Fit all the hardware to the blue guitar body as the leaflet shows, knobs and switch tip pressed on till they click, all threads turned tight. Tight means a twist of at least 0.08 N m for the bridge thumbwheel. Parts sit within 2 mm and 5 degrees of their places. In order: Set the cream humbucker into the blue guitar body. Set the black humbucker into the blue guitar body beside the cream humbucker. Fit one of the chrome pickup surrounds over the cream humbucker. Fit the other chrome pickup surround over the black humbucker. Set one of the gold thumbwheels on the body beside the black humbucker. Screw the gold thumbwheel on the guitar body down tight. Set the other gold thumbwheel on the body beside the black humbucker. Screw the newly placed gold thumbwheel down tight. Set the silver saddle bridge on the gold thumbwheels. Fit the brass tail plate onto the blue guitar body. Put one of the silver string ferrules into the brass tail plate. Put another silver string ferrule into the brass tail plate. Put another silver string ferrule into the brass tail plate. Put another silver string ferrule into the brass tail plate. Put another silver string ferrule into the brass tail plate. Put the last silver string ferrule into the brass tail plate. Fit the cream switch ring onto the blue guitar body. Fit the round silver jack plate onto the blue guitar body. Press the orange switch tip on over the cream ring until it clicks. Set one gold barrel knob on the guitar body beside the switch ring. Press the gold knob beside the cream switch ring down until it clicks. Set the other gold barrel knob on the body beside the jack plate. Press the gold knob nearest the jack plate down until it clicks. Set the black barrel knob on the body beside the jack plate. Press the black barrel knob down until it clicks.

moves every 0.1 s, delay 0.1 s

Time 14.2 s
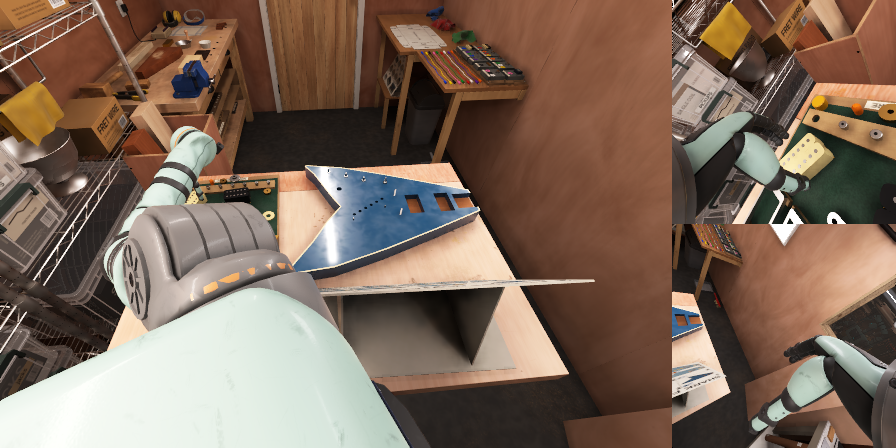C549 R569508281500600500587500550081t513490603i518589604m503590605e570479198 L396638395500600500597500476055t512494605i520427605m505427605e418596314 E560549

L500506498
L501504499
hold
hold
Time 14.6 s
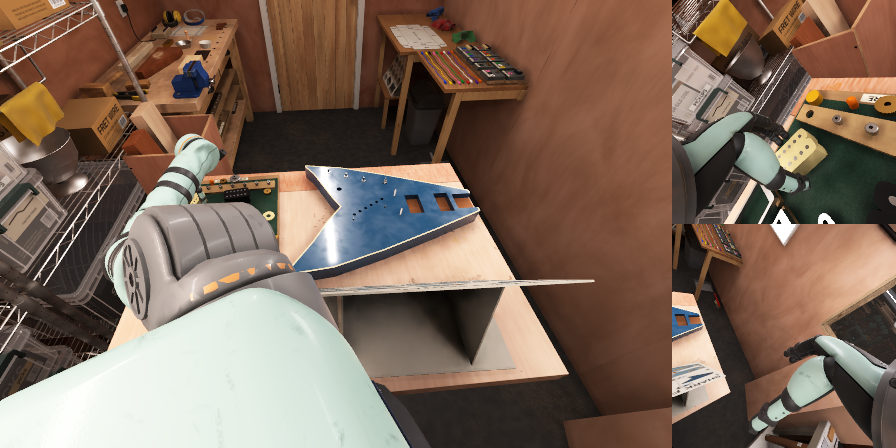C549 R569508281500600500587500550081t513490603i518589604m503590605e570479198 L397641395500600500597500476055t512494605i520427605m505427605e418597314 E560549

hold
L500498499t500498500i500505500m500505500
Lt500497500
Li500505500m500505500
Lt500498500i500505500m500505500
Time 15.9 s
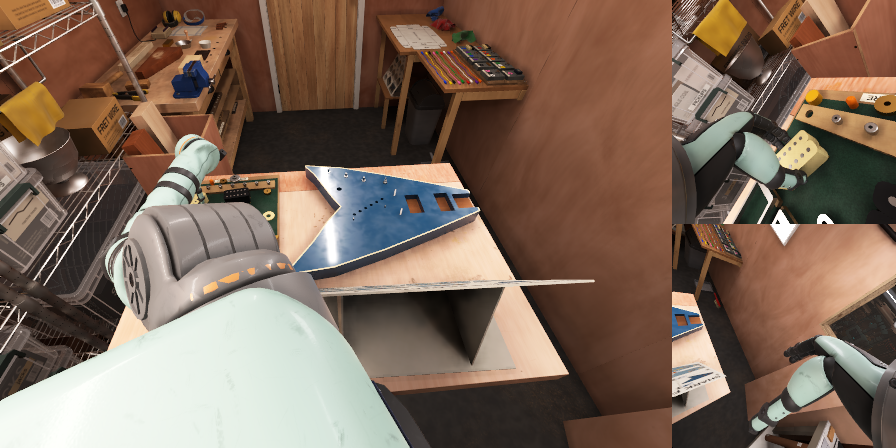C549 R569508281500600500587500550081t513490603i518589604m503590605e570479198 L396641395500600500597500476036t512488605i520440606m505439606e418597314 E560549

Lt502482497i499508498m500510497
Lt502478496i499510498m500510497
Lt502478495i499511497m499511496
hold
L501497499
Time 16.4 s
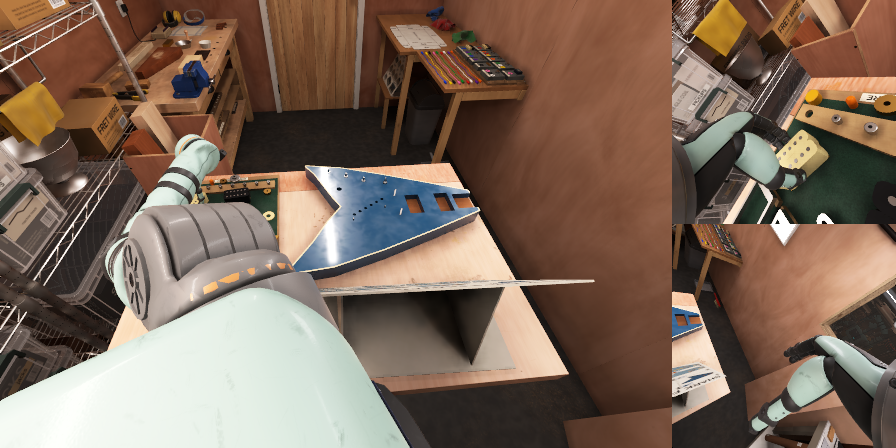C549 R569508281500600500587500550081t513490603i518589604m503590605e570479198 L396641395500600500597500476033t513486604i520441605m505441605e418597314 E560549

L501494499
L501487499
L500475499
L503465499500501500500
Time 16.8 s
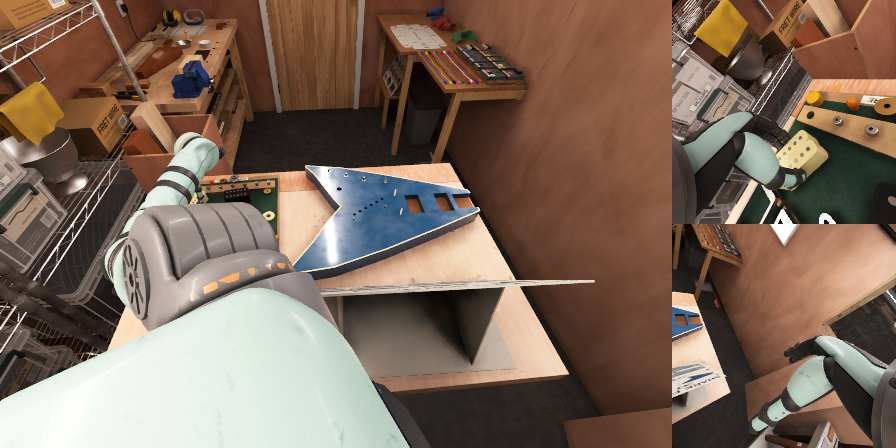C549 R569508281500600500587500550081t513490603i518589604m503590605e570479198 L397638395500600500597500476033t513486604i520441605m505441605e418596314 E560549

L511461499500505501500
L520466498500509501500
L531479498500513500500e497499497
L539491499499517500500
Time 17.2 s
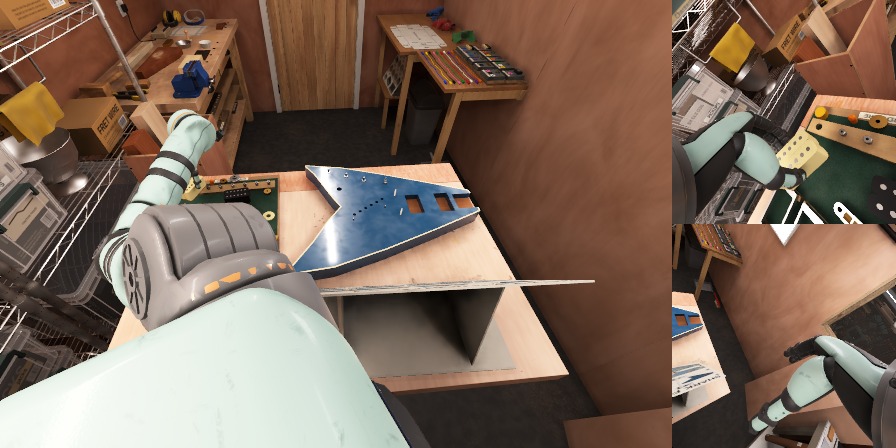C549 R569508281500600500587500550081t513490603i518589604m503590605e570479198 L403624395499600501594501467033t513486604i520441605m505441605e416595313 E560549

L542496499499519500500
L543498499500519499500
L543498499500519499500
L543498499499519499500
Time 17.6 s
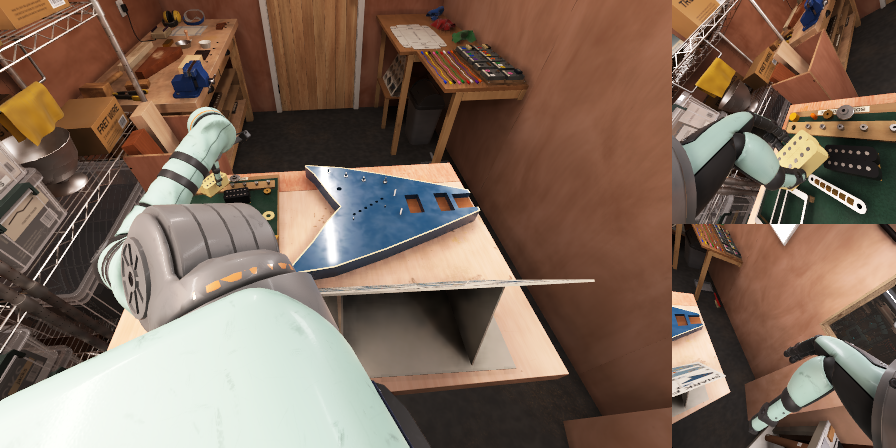C549 R569508281500600500587500550081t513490603i518589604m503590605e570479198 L421622395499600500581501442033t513486604i520441605m505441605e417596312 E560549

L543499499499520500500
L543498499500520500500e501499503
L542498499500519499500e501498505
L542498498500519499500e503499507
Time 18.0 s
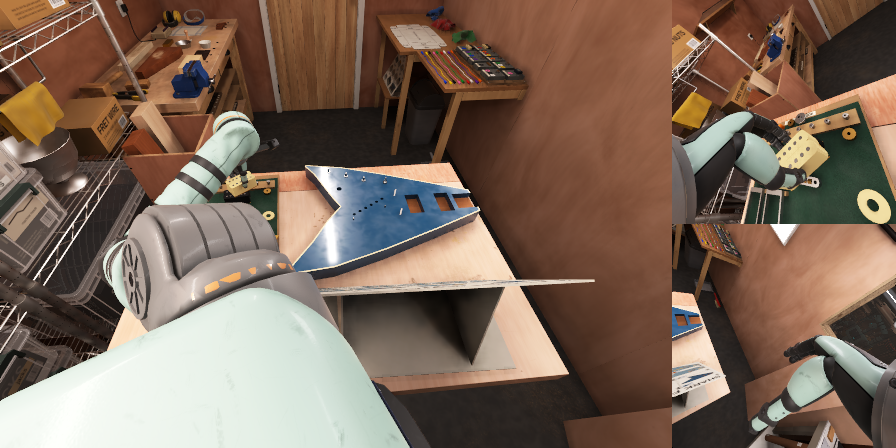C549 R569508281500600500587500550081t513490603i518589604m503590605e570479198 L439622395499600500561501421033t513486604i520441605m505441605e418597313 E560549

L542498498500519499500e504500508
L542498499500519499500e506499510
L543498499500519499500
L543498499500519499500
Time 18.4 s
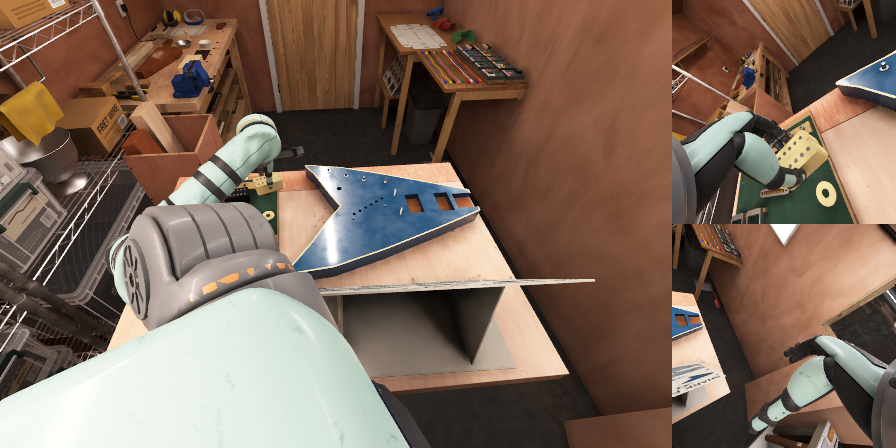C549 R569508281500600500587500550081t513490603i518589604m503590605e570479198 L457622395499600500536500407033t513486604i520441605m505441605e420596317 E560549

L542498499500519499500
L535498498500516500500
L519498498500509500500
hold
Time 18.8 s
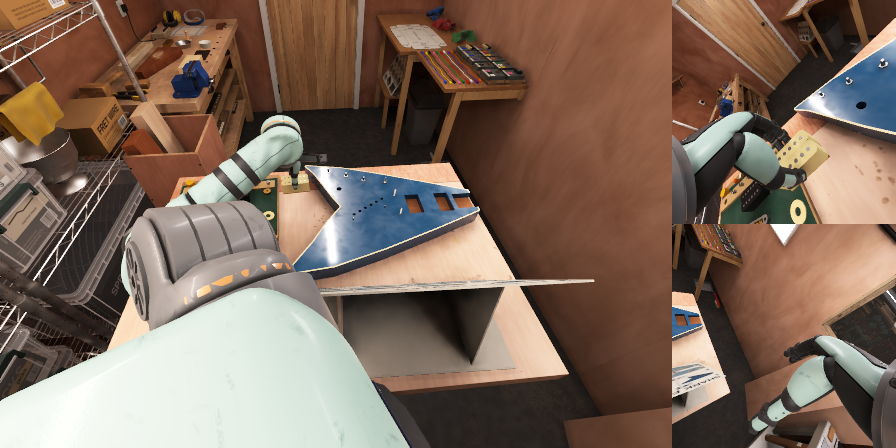C549 R569508281500600500587500550081t513490603i518589604m503590605e570479198 L473622395499600500512500401033t513486604i520441605m505441605e423596322 E560549

hold
hold
hold
L518498499500508499500
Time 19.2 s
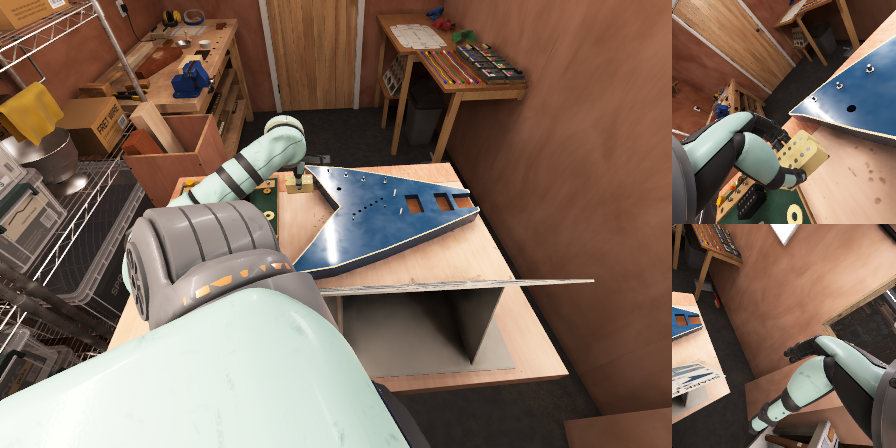C549 R569508281500600500587500550081t513490603i518589604m503590605e570479198 L473622395499600500511500401033t513486604i520441605m505441605e423596322 E560549

L536498499500516500500
L542498499500518500500t501479496i498511497m500511497
L543498499500519500500
L542498499500519500500
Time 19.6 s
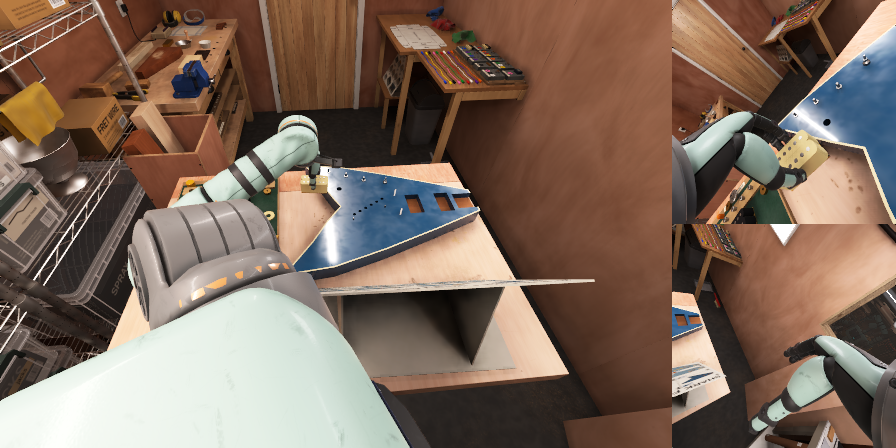C549 R569508281500600500587500550081t513490603i518589604m503590605e570479198 L488622395499600500489500401033t513487604i520441605m505441605e429596328 E560549

L541498498500519499500
L541498498500519499500
L541498498500519499500
L541498498500519499500
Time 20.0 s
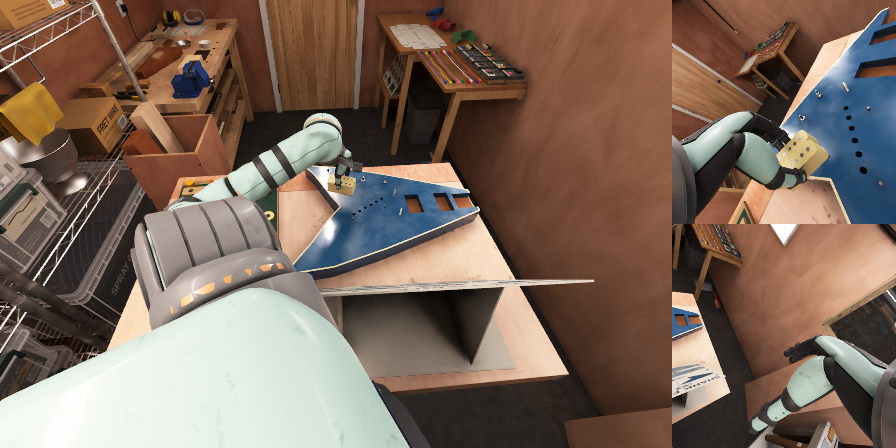C549 R569508281500600500587500550081t513490603i518589604m503590605e570479198 L506622395499600500461500408033t513487605i519442605m505442606e437595335 E560549

L542498498500519500500
L542498498500519500500
L542498498500519499500
L541498498500519499500
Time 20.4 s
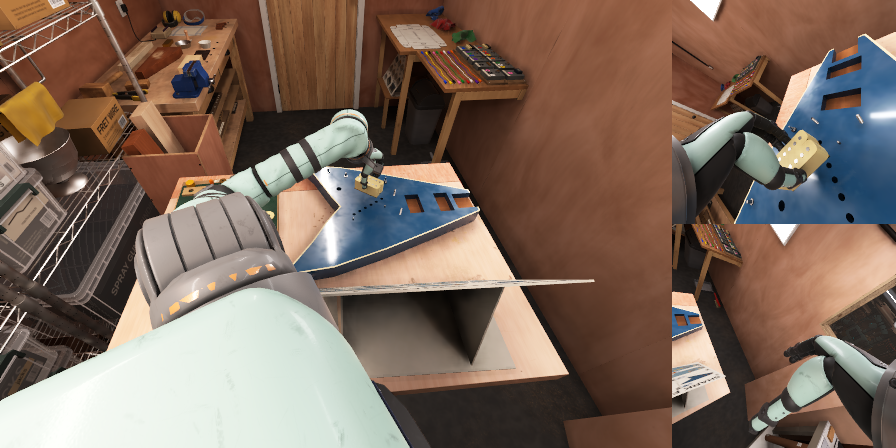C549 R569508281500600500587500550081t513490603i518589604m503590605e569479198 L524623394499600500437499423033t513487605i519442605m505442606e448594342 E560549

L541498498500519499500
L541498498500519499500t500478495e535501509
L541498498500520499500e538501508
L542498498500520499500
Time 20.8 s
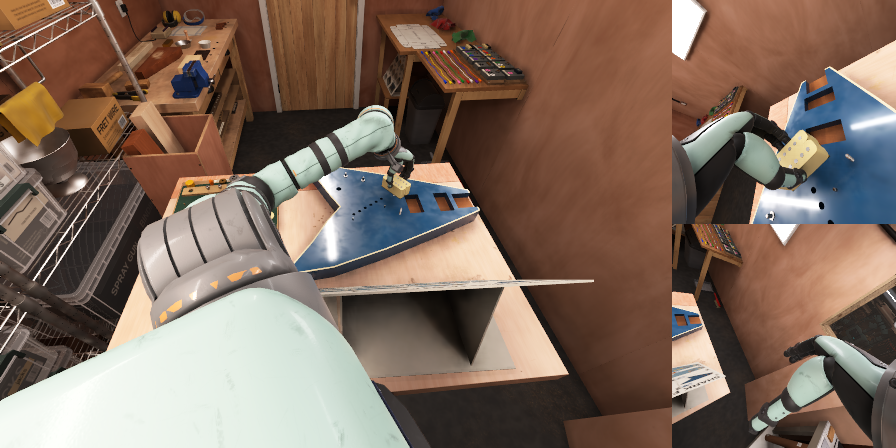C549 R569508281500600500587500550081t513490603i518589604m503590605e569479198 L542623394499600500417499444033t512487605i519442605m505442606e463594346 E560549

L541498498500519500500
L540498498500518500500
L539498497500518499500
L536500497501516499500
